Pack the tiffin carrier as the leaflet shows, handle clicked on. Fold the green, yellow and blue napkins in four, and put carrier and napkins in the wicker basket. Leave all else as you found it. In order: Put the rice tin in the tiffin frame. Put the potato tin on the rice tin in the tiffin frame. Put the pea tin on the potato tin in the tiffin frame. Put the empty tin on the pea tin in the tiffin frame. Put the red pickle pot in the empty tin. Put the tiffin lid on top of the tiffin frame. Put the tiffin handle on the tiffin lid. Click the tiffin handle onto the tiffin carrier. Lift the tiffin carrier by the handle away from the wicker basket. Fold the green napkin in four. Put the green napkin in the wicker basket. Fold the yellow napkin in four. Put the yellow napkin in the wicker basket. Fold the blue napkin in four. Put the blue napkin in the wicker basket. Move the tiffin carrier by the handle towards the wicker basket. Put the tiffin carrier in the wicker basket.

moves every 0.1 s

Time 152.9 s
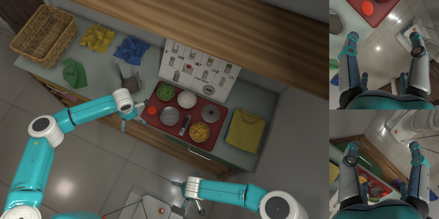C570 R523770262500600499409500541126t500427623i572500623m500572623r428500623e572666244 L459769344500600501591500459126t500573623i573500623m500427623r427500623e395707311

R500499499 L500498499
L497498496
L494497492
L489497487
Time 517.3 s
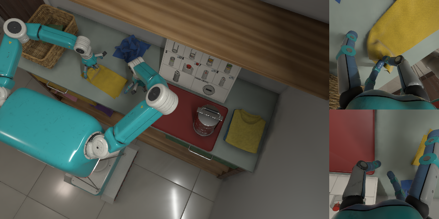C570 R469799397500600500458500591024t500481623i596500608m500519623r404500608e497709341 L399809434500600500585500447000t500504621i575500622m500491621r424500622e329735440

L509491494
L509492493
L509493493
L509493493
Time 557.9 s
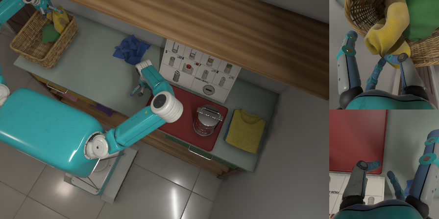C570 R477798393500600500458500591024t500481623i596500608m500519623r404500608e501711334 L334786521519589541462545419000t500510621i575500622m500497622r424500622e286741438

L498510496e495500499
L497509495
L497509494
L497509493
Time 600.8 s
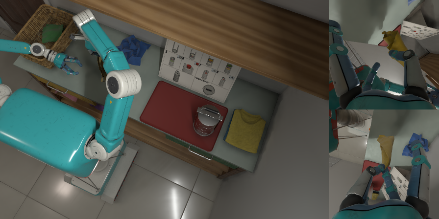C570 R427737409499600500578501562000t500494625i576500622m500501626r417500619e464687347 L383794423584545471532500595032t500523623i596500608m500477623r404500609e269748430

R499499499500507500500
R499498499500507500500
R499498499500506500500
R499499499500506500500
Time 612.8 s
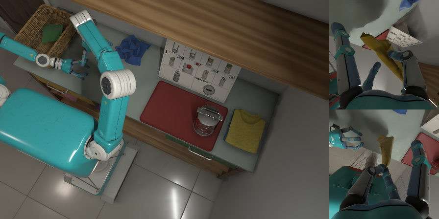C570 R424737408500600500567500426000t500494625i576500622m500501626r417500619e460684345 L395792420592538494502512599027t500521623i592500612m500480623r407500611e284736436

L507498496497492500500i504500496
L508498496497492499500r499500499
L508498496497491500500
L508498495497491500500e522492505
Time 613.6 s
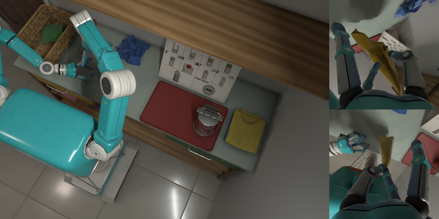C570 R424737408500600500567500426000t500494625i576500622m500501626r417500619e460684345 L401792417592538512478522595027t500521623i592500612m500480623r404500609e299731439

L504499497499496500500
L503499498499497500500
L502498498499497500500
hold
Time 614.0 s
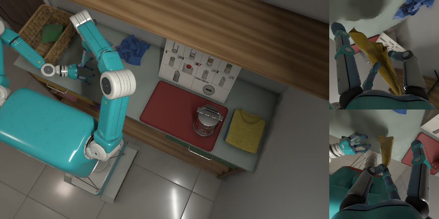C570 R424737408500600500567500426000t500494625i576500622m500501626r417500619e460684345 L403792417591538517473524593027t500521623i592500612m500480623r404500609e303731440

hold
hold
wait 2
L502499499
L503499500
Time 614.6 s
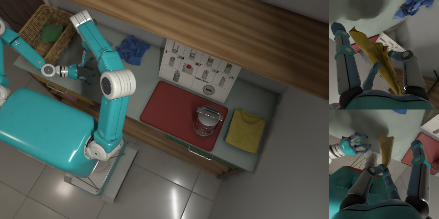C570 R424737408499600500567500426000t500494625i576500622m500501626r417500619e460684345 L403791416591538517473524593027t500521623i592500612m500480623r404500609e304731440

L505499500
L506499500500500499500
L508499500
L509500500
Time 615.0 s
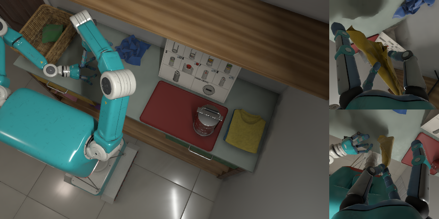C570 R424737408500600500567500426000t500494625i576500622m500501626r417500619e460684345 L406792417591538517473524593027t500521623i592500612m500480623r404500609e306732441

L510500500
L510500500
L510500500
L510499500
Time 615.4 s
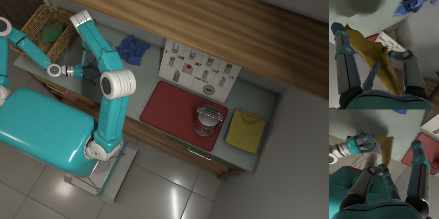C570 R424737408499600500567500426000t500494625i576500622m500501626r417500619e460684345 L410792417591537517473524593027t500521623i592500612m500480623r404500609e311733441

L509499500e511498500
L508499500500501499500e508500500
L507500499
L505500500
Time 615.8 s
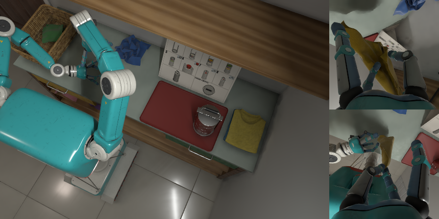C570 R424737408500600500567500426000t500494625i576500622m500501626r417500619e460684345 L414792417592537516474524593027t500521623i592500612m500480623r404500609e315733441

L503499500
L502499499
hold
hold
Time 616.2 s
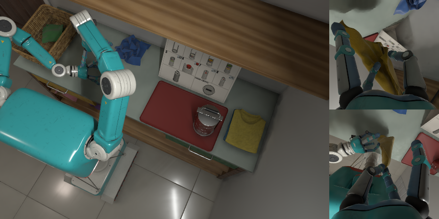C570 R424737408499600500567500426000t500494625i576500622m500501626r417500619e460684345 L415793417592537516474524593027t500521623i592500612m500480623r404500609e316733441

hold
L503498500
L506498500501499501500
L505498499
hold
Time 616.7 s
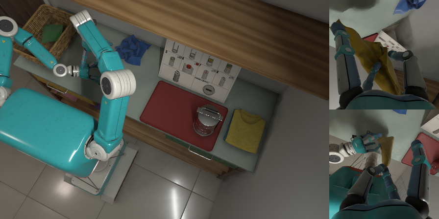C570 R424737408499600500567500426000t500494625i576500622m500501626r417500619e460684345 L417792417591538517473523593027t500521623i592500612m500480623r404500609e318732441

hold
hold
hold
Lt500495500m500505500
hold
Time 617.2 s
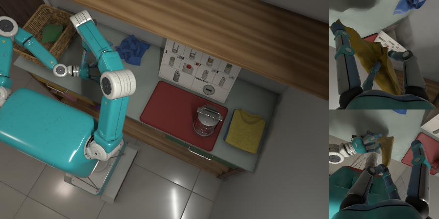C570 R424737408499600500567500426000t500494625i576500622m500501626r417500619e460684345 L417792417591537517473523593026t500520623i592500612m500480623r404500609e318732441

Lm500505500
Lt500495500m500505500
Lt500495500m500505500
Lt500495500m500505500
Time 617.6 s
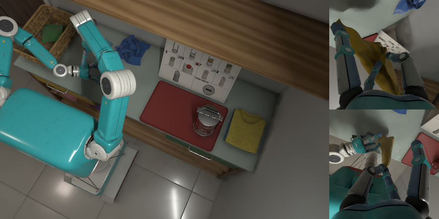C570 R424737408499600500567500426000t500494625i576500622m500501626r417500619e460684345 L417792417591537517473523593014t500513623i592500612m500486623r404500609e318732441

Lt500495500m500505500
Lt500495500m500506500
Lt500494499m500507499
Lt500493499m500508499
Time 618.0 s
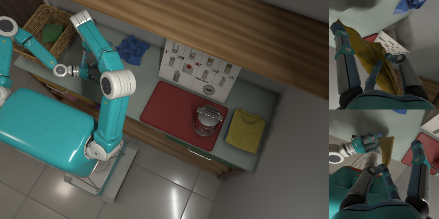C570 R424737408499600500567500426000t500494625i576500622m500501626r417500619e460684345 L417792417591537517473523593010t500511625i592500612m500487625r404500609e318732441

Lt500492496i504500497m500513494
Lt500481488i502500499m500528481r504500503
Lt500471479i498500501m500541466r505500504
Lt500469477i494500504m500542462r505500504
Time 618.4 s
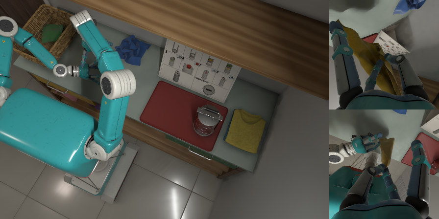C570 R424737408499600500567500426000t500494625i576500622m500501626r417500619e460684345 L417792417591537517473523593000t500507623i593500611m500493623r407500611e318732441

Lt500473479i494500505m500536467r505500504
Li496500503r505500504
Lr506500504
Li499500501r506500504
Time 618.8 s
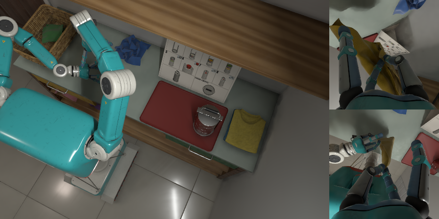C570 R424737408499600500567500426000t500494625i576500622m500501626r417500619e460684345 L417792417591537517473523593000t500506623i586500617m500494623r412500615e318732441

Lr506500504
Lr506500503
Lr506500503
Lr505500503
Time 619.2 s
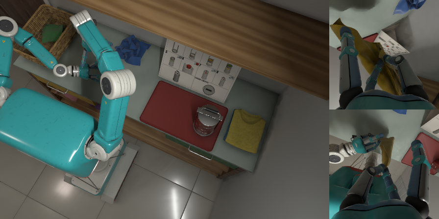C570 R424737408499600500567500426000t500494625i576500622m500501626r417500619e460684345 L417792417591537517473523593000t500506623i584500618m500494623r419500619e318732441

Lr505500503
R500499498500498500500 L498498500500501501500
R500500498500496500500 L497497500501502502500
R500500497500495500500 L496496500501503503500r501500500
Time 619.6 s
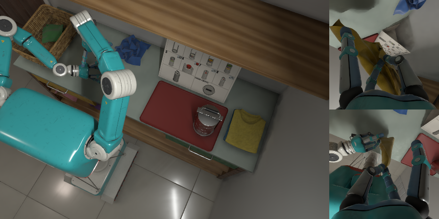C570 R424737408499600500569500428000t500494625i576500622m500501626r417500619e461685345 L417792417591539516474522594000t500506623i584500618m500494623r424500622e317731441

R501500497501493500500 L495495500501504504500
R501500497501491500500 L494494500502505504500
R501501496500490500500 L494494500502505504500
R501501496500490499500 L493494501502505505500r501500500
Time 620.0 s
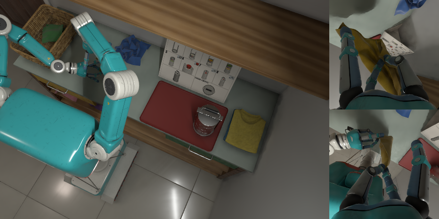C570 R425738407499600500578501437000t500494625i576500622m500501626r417500619e463685345 L414791418589544511479519596000t500506623i584500618m500494623r424500622e314725439

R501501496500490499500 L493494501502505505500
R501501496500490500500 L493493500502505505500
R501501496500490500500 L494494500502506505500
R501501497500491500500 L494494501503506505500
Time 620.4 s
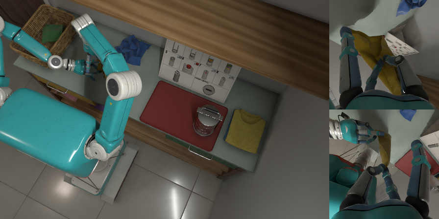C570 R425739406500600500586500450000t500494625i576500622m500501626r417500619e465686345 L411788418586550505486514598000t500506623i584500618m500494623r425500622e311718436

R501501497500491500500 L493494501502505505500
R501501496500490500500 L493493500502505505500
R502501496500490500500 L494494500502505505500
R502501496500490500500 L494494500502505505500
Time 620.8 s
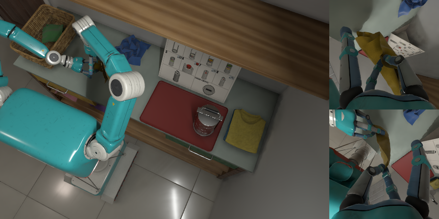C570 R426740404500600500593500463000t500494625i576500622m500501626r417500619e468687345 L409787418583556500492510599000t500506623i584500618m500494623r425500622e310711432

R501502496500490500500 L493494501502505504500
R500502496500490500500 L493494501502505504500
R501501497500490500500 L493494500502505505500
R501501497500490500500 L494494500503505505500
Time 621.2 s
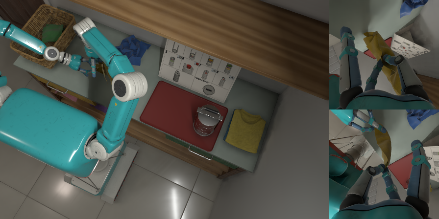C570 R427741403500600500597500477000t500494625i576500622m500501626r417500619e470688345 L406785419579562496499507600000t500506623i584500618m500494623r425500622e309705429

R501501496500490500500 L494494500503506505500
R501501496500490499500 L494494500502506505500
R501501496500490499500e502500498 L493493500502505505500
R501501496500490500500 L493493500502505505500
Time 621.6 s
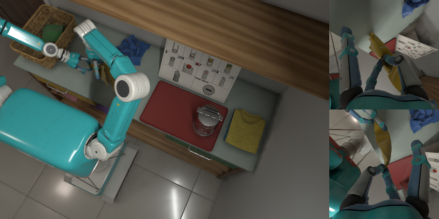C570 R427742402500600500600500492000t500494625i576500622m500501626r417500619e471689344 L403783419573567492507503600000t500506623i584500618m500494623r425500622e309699424

R501501496500491500500 L494493500502505505500
R501501497500491500500 L494494500502505505500
R502501497500490500500 L494493500502505505500
R502501496500490500500 L493492499502505505500
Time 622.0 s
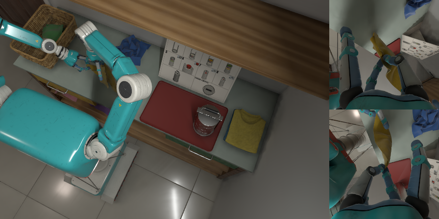C570 R428743401500600500600500506000t500494625i576500622m500501626r417500619e474690344 L400781419567573489515501599000t500506623i584500618m500494623r425500622e309694420

R501501496500490500500 L493492498502504506500
R501502496500490500500 L494492498502503506500
R501502496500490500500 L494491498502502507500
R501502495500490500500 L494490498502502507500
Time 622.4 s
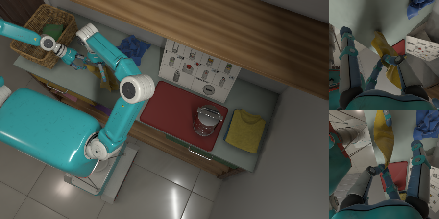C570 R429745399500600500598500521000t500494625i576500622m500501626r417500619e476691344 L397778419560579488519500598000t500506623i584500618m500494623r425500622e311689413

R501502495500490500500 L493490498502502507500
R501502495500490500500 L493490498502503507500
R501503496500490500500 L494490497502503507500e503491488
R502503496500491500500 L494491497502502506500e501492490
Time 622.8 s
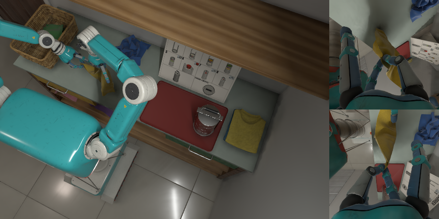C570 R429746398500600500593500536000t500494625i576500622m500501626r417500619e478693344 L394774418551585489523499597000t500506623i584500618m500494623r425500622e313683407

R502503495500491500500 L493491498502502506500e501493489
R501503495500490500500 L493490497502503507500e502493489
R501503495500490500500 L494490497502503507500e502494490
R501502495500490499500 L494490497503502507500e501494491
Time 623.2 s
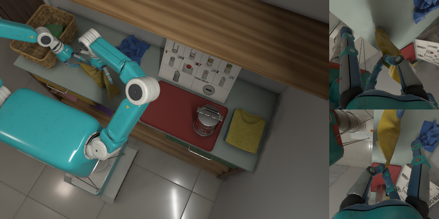C570 R430748396499600500587500549000t500494625i576500622m500501626r417500619e480694343 L391770417542590490527498596000t500506623i584500618m500494623r425500622e313680402

R501502495500490499500 L493490498502502507500e500495492
R501502496500490500500 L493490497502502507500e501496492
R502503496500490500500 L494490497502502507500e501497493
R502503495500490500500 L494490497502503507500e500497494
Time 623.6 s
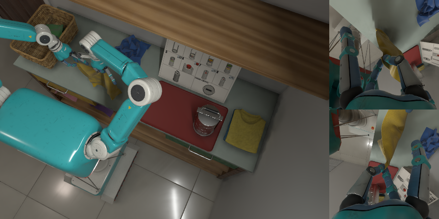C570 R431750394500600500579500562000t500494625i576500622m500501626r417500619e482696343 L388767416532594492530498595000t500506623i584500618m500493623r425500622e313679399

R501503495500490500500 L494490497502503506500e500497495
R501503495500490500500 L494491497502502506500e500497496
R502503495500491500500 L494491497502502507500e501498496
R502503496500491500500 L494490497502503507500e501498496
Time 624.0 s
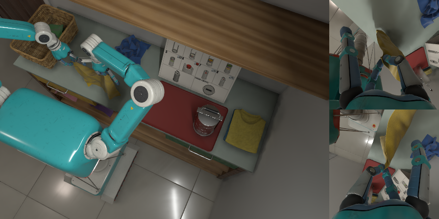C570 R432751392500600500569500572000t500494625i576500622m500501626r417500619e484697342 L385763416522597494533498594000t500506623i584500618m500493623r425500622e313677397

R501503496500490500500 L494490497502503507500e500499497
R501502495500490500500 L493490497502502507500e500499498
R501502495500490500500 L493491497502502507500e500499498
R502503495500490500500 L494490497502503506500e501499498
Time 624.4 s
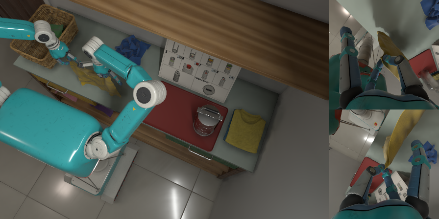C570 R432753391500600500557500582000t500494625i576500622m500501626r417500619e486699342 L382760415512599497537499593000t500506623i584500618m500493623r425500622e313677396

R502503496500491500500 L494491498501502506500e501499499
R501502496500492500500 L495492498501502506500e501500500
R500501496500493500500 L495493498502502505500e500501501
R500501497500494500500 L496494498502502504500e499501502
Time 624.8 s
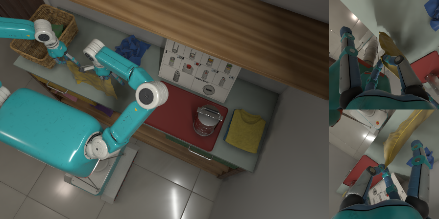C570 R433755389499600500547500588000t500494625i576500622m500501626r417500619e488700342 L380757414503600499540500592000t500506623i584500618m500493623r425500622e313677395

R500500498500495500500 L497495498501501503500e499501504
R501500498500496500500 L497497498e499502505
L498497499500501501500e499502504
L499498499e500501502
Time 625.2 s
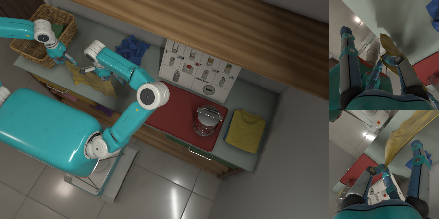C570 R433755389499600500542500591000t500494625i576500622m500501626r417500619e489700341 L378755414500600500542500591000t500506623i584500618m500493623r425500622e312677397

Le501501500
hold
hold
hold
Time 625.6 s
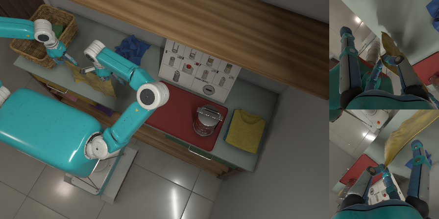C570 R433755389499600500542500591000t500494625i576500622m500501626r417500619e489701341 L378755414500600500542500591000t500506623i584500618m500493623r425500622e312678397

hold
hold
hold
hold
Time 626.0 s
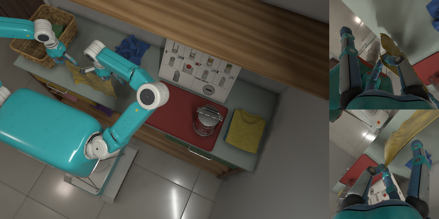C570 R433755389499600500542500591000t500494625i576500622m500501626r417500619e489701341 L378755414500600500542500591000t500506623i584500618m500493623r425500622e313678397

hold
hold
hold
hold
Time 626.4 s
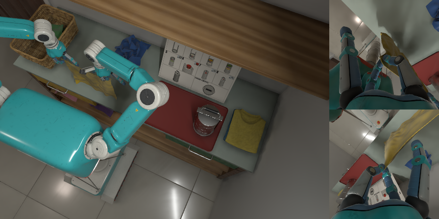C570 R433755389499600500542500591000t500494625i576500622m500501626r417500619e489701341 L378755414500600500542500591000t500506623i584500618m500493623r425500622e313678397

hold
hold
hold
hold
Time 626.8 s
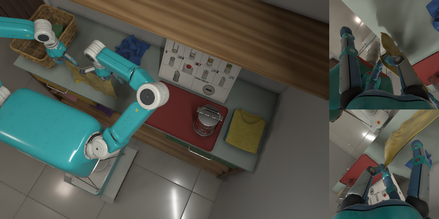C570 R433755389499600500542500591000t500494625i576500622m500501626r417500619e489701341 L378755414500600500542500591000t500506623i584500618m500493623r425500622e313678397

hold
hold
hold
hold
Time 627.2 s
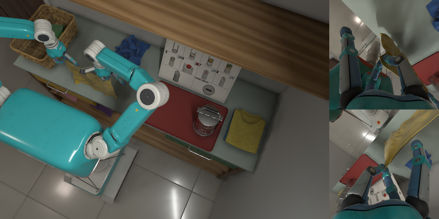C570 R433755389499600500542500591000t500494625i576500622m500501626r417500619e489701341 L378755414500600500542500591000t500506623i584500618m500493623r425500622e313678397

hold
hold
hold
hold
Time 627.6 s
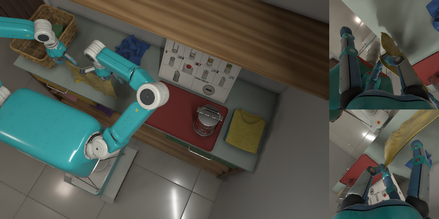C570 R433755389499600500542500591000t500494625i576500622m500501626r417500619e489701341 L378755414500600500542500591000t500506623i584500618m500493623r425500622e313678397

hold
hold
hold
hold
